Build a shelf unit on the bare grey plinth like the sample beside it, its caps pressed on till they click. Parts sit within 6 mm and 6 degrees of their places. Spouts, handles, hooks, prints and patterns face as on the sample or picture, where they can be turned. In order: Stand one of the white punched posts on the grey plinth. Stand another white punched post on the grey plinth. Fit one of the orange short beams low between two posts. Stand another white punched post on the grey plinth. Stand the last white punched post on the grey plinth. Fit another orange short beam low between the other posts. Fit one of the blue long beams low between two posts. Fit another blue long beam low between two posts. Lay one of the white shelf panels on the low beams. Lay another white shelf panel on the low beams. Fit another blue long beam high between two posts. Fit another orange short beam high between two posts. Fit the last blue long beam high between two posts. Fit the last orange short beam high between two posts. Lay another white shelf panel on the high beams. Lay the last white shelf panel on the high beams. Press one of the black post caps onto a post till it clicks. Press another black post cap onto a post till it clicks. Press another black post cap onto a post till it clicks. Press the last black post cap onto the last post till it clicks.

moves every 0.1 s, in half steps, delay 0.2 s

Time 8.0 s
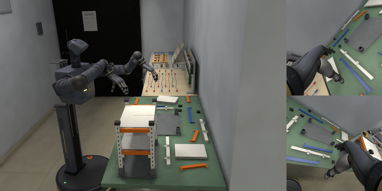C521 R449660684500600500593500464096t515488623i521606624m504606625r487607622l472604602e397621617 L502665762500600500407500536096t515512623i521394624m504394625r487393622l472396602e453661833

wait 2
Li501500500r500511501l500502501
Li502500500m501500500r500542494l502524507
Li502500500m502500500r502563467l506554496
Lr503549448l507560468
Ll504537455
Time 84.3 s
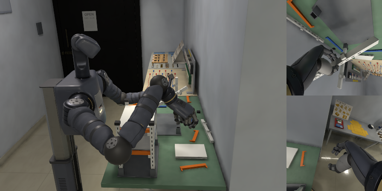C521 R537632500503596528593508464040t515520625i524574625m506575625r490540567l478539559e472623437 L536676679514507599445418514015t515468624i524438625m506438625r490458556l478458551e453670671

hold
L500498500500500498500
L500496502501500494500
L496494511502498486500
L489492520503494479500
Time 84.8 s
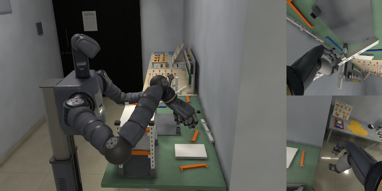C521 R537632500503596528593508464040t515520625i524574625m506575625r490540567l478539559e472623437 L536676679514506599444419513015t515468624i524438625m506438625r490458556l478458551e452670672

L479490534502494475500t502486495i499507498m499508496
L473488547501494471500
L468486554501494469500
L466486556501494467500
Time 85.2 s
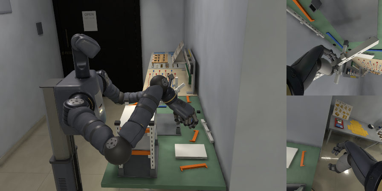C521 R537632500503596528593508464040t515520625i524574625m506575625r490540567l478539559e472623436 L533674685511503599431428510015t516468624i524438625m505438625r490458556l478458551e444668676

L466486556501496465500
L468484556501496465500
L468484556501496465500
L466484556500498464500
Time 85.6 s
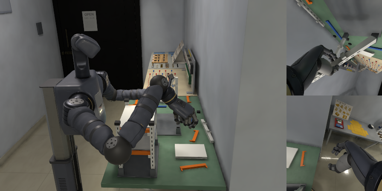C521 R537632500503596528593508464040t515520625i524574625m506575625r490540567l478539559e472623436 L526671697508501600415447507015t516468624i524438625m505439624r490458556l478458551e429664682

L467484558498498464500
L467484558499500466500t500486496m500507497
L466488556499500468500
L466490552499502468500
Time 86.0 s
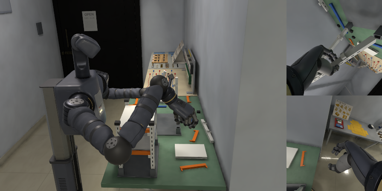C521 R537632500503596528593508464040t515520625i524574625m506575625r490540567l478539559e472623436 L519668710506500600404472506015t516469624i524438625m505439624r490458556l478458551e415663681

L474498541499502470500
L484510527500502474500
L492522513499502484500
L498528502
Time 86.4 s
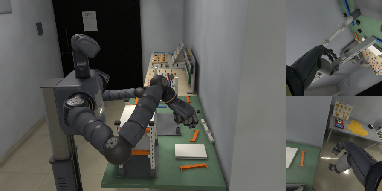C521 R537632500503596528593508464040t515520625i524574625m506575625r490540567l478539559e472623436 L513667720508500600400495508015t516469624i524438625m505439624r490458556l478458551e405668674

L500524498502500498500t499486496
L500514498
L500506500
hold
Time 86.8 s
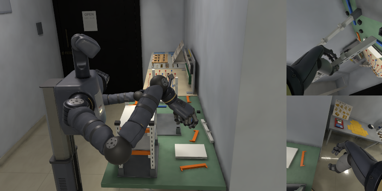C521 R537632500503596528593508464040t515520625i524574625m506575625r490540567l478539559e472623437 L512672721509499600400500509015t516469624i524438625m505439624r490458556l478458551e404672671

hold
L500502498498500502500
L499504494496500503500
L497508492494500503500
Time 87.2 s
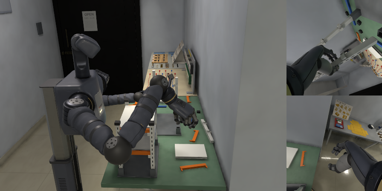C521 R537632500503596528593508464040t515520625i524574625m506575625r490540567l478539559e472623437 L512673721509500600400500509015t515469624i524438625m505439624r490458556l478458551e404672671

L497510494495500505500
L499512496
L500512498
L500512500
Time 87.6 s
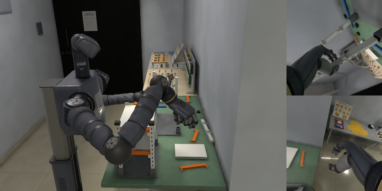C521 R537632500503596528593508464040t515520625i524574625m506575625r490540567l478539559e472623437 L512675720509503600400497509015t515469624i524439625m505439624r490458556l478458551e404671671

L500508500
hold
hold
hold
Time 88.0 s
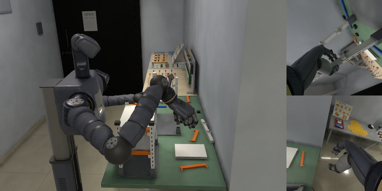C521 R537632500503596528593508464040t515520625i524574625m506575625r490540567l478539559e472623437 L512677720509503600400497509015t515469624i524439625m505439624r490458556l478458551e404672670

L500506500
L500514498
L500524498
L498530500t499485496m501506498
L498530500
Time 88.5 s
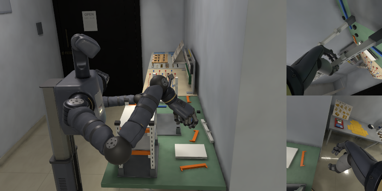C521 R537632500503596528593508464040t515520625i524574625m506575625r490540567l478539559e472623437 L512681720508503600400497509015t515469624i524439625m505439624r490458556l478458551e404674669

L500528500
L500520500
L500510498
L500504498
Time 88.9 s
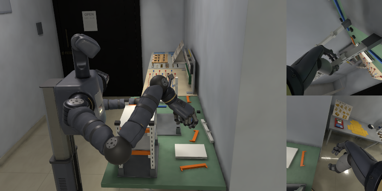C521 R537632500503596528593508464040t515520625i524574625m506575625r490540567l478539559e472623436 L512686720509503600400498509015t515468624i524438625m507438625r490458556l478458551e405677666

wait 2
Lt499493498i499504499m499504499
Lt500499500i500501500m500501500
Lt500501500i500499500m500499500
Lt500502500i500497500m500497500
Lt500503500i500496500m500496500
Lt500508500i500492500m500492500r500501502l500501501
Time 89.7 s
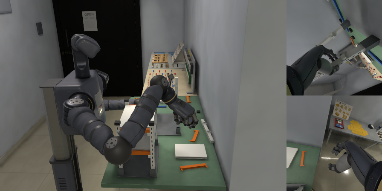C521 R537632500503596528593508464040t515520625i524574625m506575625r490540567l478539559e472623437 L512687720509503600400498509018t516470625i524437626m507437625r490458556l478458551e405677665

Lt500509500i500491500m500491500r500503503l500501504
Lm500493500r500501506l500501503
Lr500501504l501501505
hold
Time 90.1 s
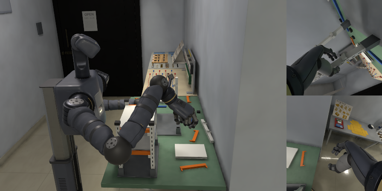C521 R537632500503596528593508464040t515520625i524574625m506575625r490540567l478539559e472623437 L512687720509503600400498509036t515479625i524428626m506428625r490460559l478459554e405677665

Lr500500502l501501504
Lr500500502
Lr500500502
Lr500500502
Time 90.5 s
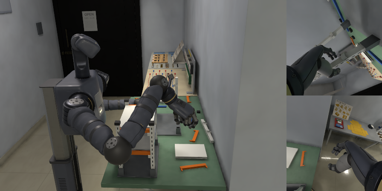C521 R537632500503596528593508464040t515520625i524574625m506575625r490540567l478539559e472623437 L512687720509503600400497509039t515480624i524426626m506426626r490460563l479461559e405677665

Lr500500502
hold
hold
hold
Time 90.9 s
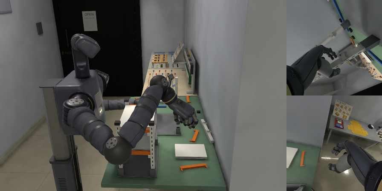C521 R537632500503596528593508464040t515520625i524574625m506575625r490540567l478539559e472623437 L512687720509503600400497509039t515480624i524426626m506426626r490460566l479461559e405677665

L499500496
L500500490
L503502481
L508502472498500498500
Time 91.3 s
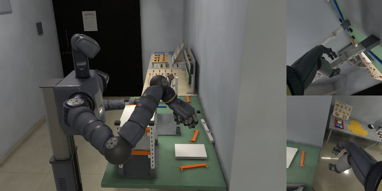C521 R537632500503596528593508464040t515520625i524574625m506575625r490540567l478539559e472623437 L512687719509503600400498509039t515480624i524426626m506426626r490460566l479461559e405677665

L515504467491504497500e506502501
L519504467483510495500
L521506468474514492500
L523506466468516491500
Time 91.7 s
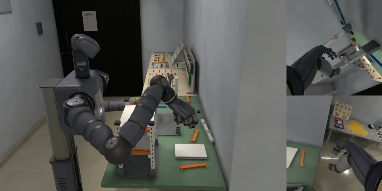C521 R537632500503596528593508464040t515520625i524574625m506575625r490540567l478539559e472623437 L514688713511508599401499511039t515480624i524426626m506426626r490460566l479461559e405678665

L525506464466516491500
L526506461466516491500
L528508459467518493500
L530510457467518493500
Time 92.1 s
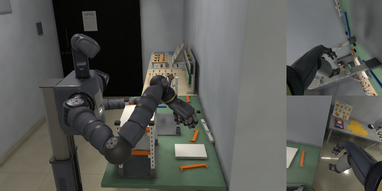C521 R537632500503596528593508464040t515520625i524574625m506575625r490540567l478539559e472623437 L520690705523529593403510521039t515480624i524426626m506426626r490460566l479461559e406676667

L532508458467518493500
L532508458467518495500
L534510458467518497500
L538512457467518497500
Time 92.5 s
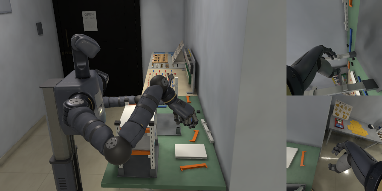C521 R537632500503596528593508464040t515520625i524574625m506575625r490540567l478539559e472623437 L527692695537549579407521530039t515480624i524426626m506426626r490460566l479461559e408672672

L540510459467518499500
L542510459466518501500
L547514454466518505500
L553516451467518509500
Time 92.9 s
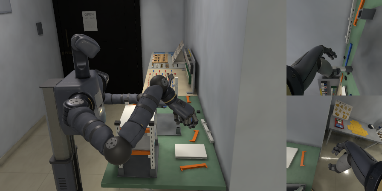C521 R537632500503596528593508464040t515520625i524574625m506575625r490540567l478539559e472623437 L536696685546566559412530536039t515480624i524426626m506426626r490460566l479461559e414666679

L557516448468516513500
L558518444468514515500
L559520438471512519500
L562522433474510524500
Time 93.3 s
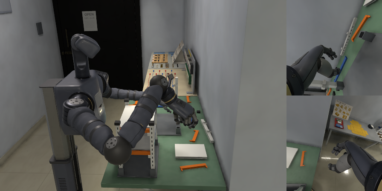C521 R537632500503596528593508464040t515520625i524574625m506575625r490540567l478539559e472623437 L547700673546581536414532539039t515480624i524426626m506426626r490460566l479461559e430658686

L564524429474508528500
L565528423476506528500
L564528421478502530500
L561526423481500531500
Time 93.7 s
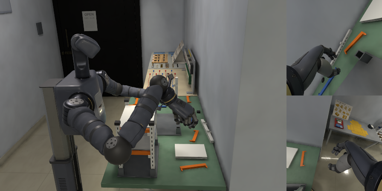C521 R537632500503596528593508464040t515520625i524574625m506575625r490540567l478539559e472623437 L560706658531594516411523539039t515480624i524426626m506426626r490460566l479461559e450658681

L556524430485498533500
L547526440487498530500
L538524449491498520500
L528526461496498511500
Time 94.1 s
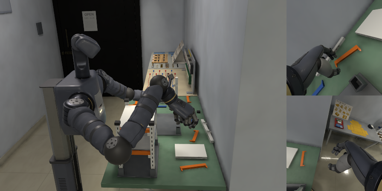C521 R537632500503596528593508464040t515520625i524574625m506575625r490540567l478539559e472623437 L572712642507600503407506537039t515480624i524426626m506426626r490460566l479461559e471663666

L515522477
L507516493
L502510500
hold
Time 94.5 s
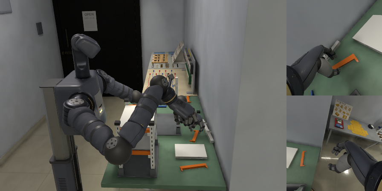C521 R537632500503596528593508464040t515520625i524574625m506575625r490540567l478539559e472623437 L577717635499600500407500536039t515480624i524426626m506426626r490460566l479461559e477664659

hold
hold
L498508500
L496518499
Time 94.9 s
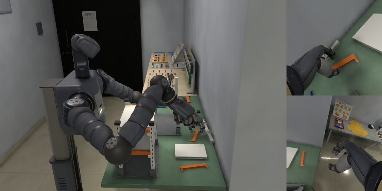C521 R537632500503596528593508464040t515520625i524574625m506575625r490540567l478539559e472623437 L577718635500600500407500536039t515480624i524426626m506426626r490460566l479461559e477664659

L498528498
L500530500
L500524500
L500514500
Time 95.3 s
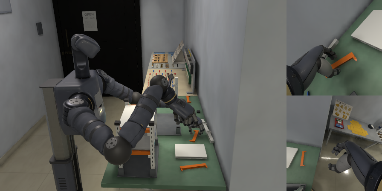C521 R537632500503596528593508464040t515520625i524574625m506575625r490540567l478539559e472623437 L577723635500600500406500535039t515480624i524426626m506426626r490460566l479461559e477666657

L500506500
hold
L498500500500498500500
hold
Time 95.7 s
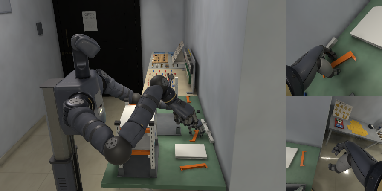C521 R537632500503596528593508464040t515520625i524574625m506575625r490540567l478539559e472623437 L577725635500600500406500535039t515480624i524426626m506426625r490460566l479461559e477666657

L500500500
Lt500496500i500505500m500505500
Lt500488500i500513500m500512500
Lt500488500i500513500m500512500
Lt500489500i500507500m500506500
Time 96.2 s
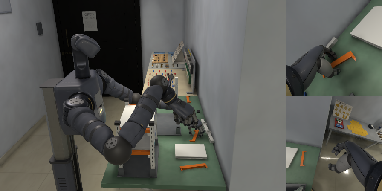C521 R537632500503596528593508464040t515520625i524574625m506575625r490540567l478539559e472623437 L577725635500600500406500535030t515476625i524431626m507431626r490460566l479461559e477666657

Lt500496500i499505500m500505500
Lt500496498i499505498m500503498
Lt501490496i498508497m499506497r500500497l500500498
Lt502483494i498509496m499507496
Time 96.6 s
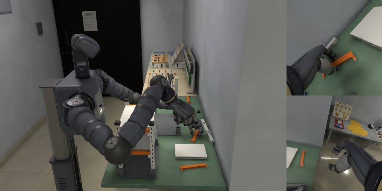C521 R537632500503596528593508464040t515520625i524574625m506575625r490540567l478539559e472623437 L577725635500600500406500535017t515470625i524438626m507438626r490460566l479461559e477666657

Li499508497r500500497l501500497
Lt502483495m500507498r500500497
Li499509498r500500497l501499498
Lr500500497l500500498
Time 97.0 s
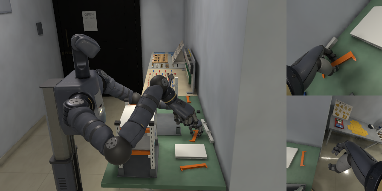C521 R537632500503596528593508464040t515520625i524574625m506575625r490540567l478539559e472623437 L577725635500600500406500535015t515469624i524439625m506439625r490460562l479461556e477666657

hold
Lr500499497l500500498
L500498500
L500494500
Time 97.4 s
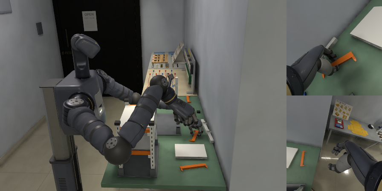C521 R537632500503596528593508464040t515520625i524574625m506575625r490540567l478539559e472623437 L577725635500600500406500535015t515470624i524440626m506439625r490460559l479461554e477666657

L498486502t501483495r500499498l500499498
L497478507
L492470513502498498500
L485466521506494497500r499498499l500499499
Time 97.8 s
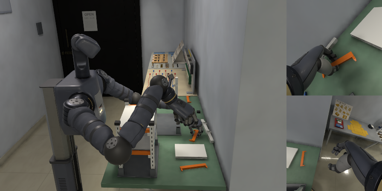C521 R537632500503596528593508464040t515520625i524574625m506575625r490540567l478539559e472623437 L576723635500600500406500535015t515469624i524440626m506439625r490459556l478460552e476666658

L482468527511486492500
L480472527516478485500
L480476526520474483500
L480476526519474481500
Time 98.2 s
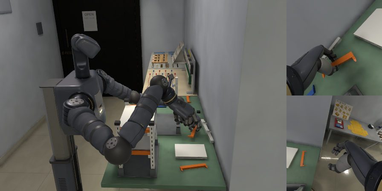C521 R537632500503596528593508464040t515520625i524574625m506575625r490540567l478539559e472623437 L574717640504600506404503528015t515469624i524440626m506439625r490457556l478459551e470665665

L480474527517474481500
L480474529517472481500
L481474531517472479500
L479476532515474479500
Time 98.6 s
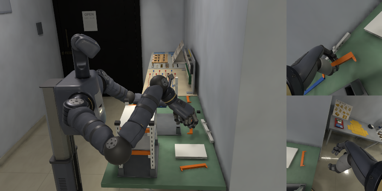C521 R537632500503596528593508464040t515520625i524574625m506575625r490540567l478539559e472623437 L569710647517596523402516507015t515469624i524440626m506439625r490457556l478459551e462668668

L479476532515474479500
L477478534515472479500
L477482532515472477500
L477482534515474477500
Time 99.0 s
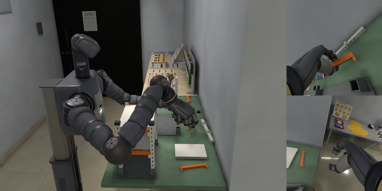C521 R537632500503596528593508464040t515520625i524574625m506575625r490540567l478539559e472623437 L565705654525590536405530492015t515469624i524440626m506439625r490457556l478459551e456672668

L477482534515474479500
L475482534515472477500
L475484534513474478500
L475484536513474478500
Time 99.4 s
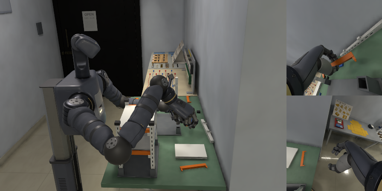C521 R537632500503596528593508464040t515520625i524574625m506575625r490540567l478539559e472623437 L561701662531581550414547477015t515469624i524440626m506439625r490457556l478459551e450676666

L474486539515472477500
L474488539515472477500e491510491
L474486539515474477500t503484495i498509497
L474486541515474479500
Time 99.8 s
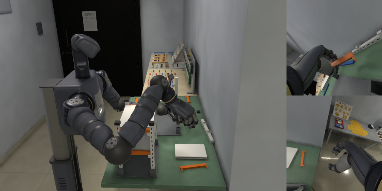C521 R537632500503596528593508464040t515520625i524574625m506575625r490540567l478539559e472623437 L554697672532568566432565466015t515469624i524440626m506439625r490457556l478459551e447679664

L474488541513472480500
L474486541515472477500
L474486541517474479500
L472488543517474479500
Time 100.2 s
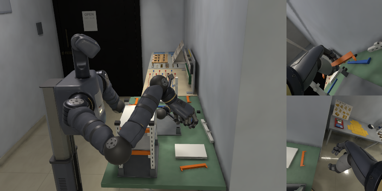C521 R537632500503596528593508464040t515520625i524574625m506575625r490540567l478539559e472623437 L549694680529558577449577461015t516469624i523439626m506439625r490457556l478459551e446681662

L473488547517474479500
L473488547517474481500
L473488547519474481500
L473488547519474481500
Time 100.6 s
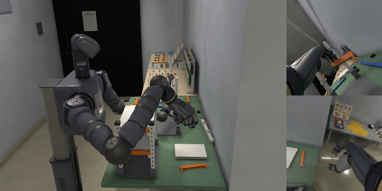C521 R537632500503596528593508464040t515520625i524574625m506575625r490540567l478539559e472623437 L543691690521543588469588464015t516469624i523439626m506439625r490457556l478459551e448682660

L475486545521474482500
L474488543521476482500
L478490540521478482500
L480492538522478484500t501484495m499507497
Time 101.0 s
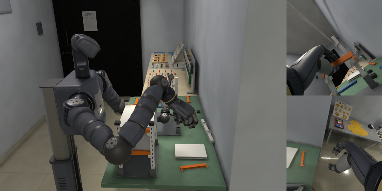C521 R537632500503596528593508464040t515520625i524574625m506575625r490540567l478539559e472623437 L537687701508527596488596474015t516469624i523439626m506439625r490457556l478459551e452682658

L481494535515486492500
L485498531506494497500
L490502524
L496504513
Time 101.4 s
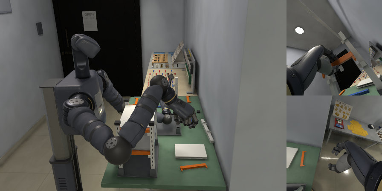C521 R537632500503596528593508464040t515520625i524574625m506575625r490540567l478539559e472623437 L532686709498514599500599486015t515469624i523440626m506439625r490457556l478459551e456681657

L499504504
hold
L500500500
hold
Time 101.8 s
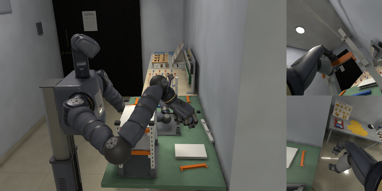C521 R537632500503596528593508464040t515520625i524574625m506575625r490540567l478539559e472623437 L532686711497514599500599486015t515469624i523440626m506439625r490457556l478459551e456680658

L500498500502500500500
L500498502504500499500
L501498504506500499500
L499498506508498499500
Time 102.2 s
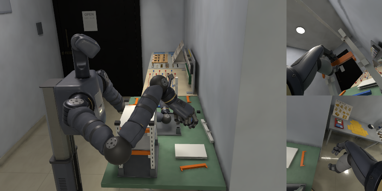C521 R537632500503596528593508464040t515520625i524574625m506575625r490540567l478539559e472623437 L532686712497512599500599488015t515469624i523440626m506439625r490457556l478459551e456680658

L499498508508498499500
L500498512506498499500
L501498516502496500500t500484495i499509497
L505498515
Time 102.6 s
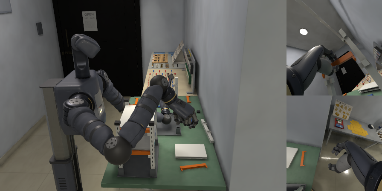C521 R537632500503596528593508464040t515520625i524574625m506575625r490540567l478539559e472623437 L532686713496508600501600492015t515469624i523440626m506439625r490457556l478459551e458680657

L508500513
L508500511500502500500
L508500509500506500500
L504498510500510500500
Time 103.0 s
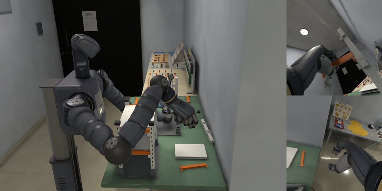C521 R537632500503596528593508464040t515520625i524574625m506575625r490540567l478539559e472623437 L533686717496508600501600493015t514469624i524440626m506439625r490457556l478459551e460678657

L500498510500512500500
L496500511500512500500
L493500509500512500500
L495506505500508500500
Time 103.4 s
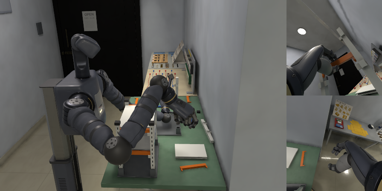C521 R537632500503596528593508464040t515520625i524574625m506575625r490540567l478539559e472623437 L533686719504508600501600492015t514469624i524440626m506439625r490457556l478459551e457678660

L496512503
L498512500
L500510500
hold
